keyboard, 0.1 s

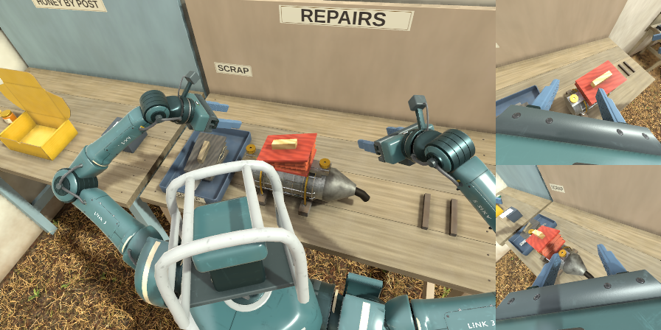R 225 608 567, -33 57 76, 92 0 40, 70. L -131 604 693, 73 57 37, 46 0 -89, 70. Base. Camera 921, -10 76 65, 99 13 0

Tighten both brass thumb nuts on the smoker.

esc
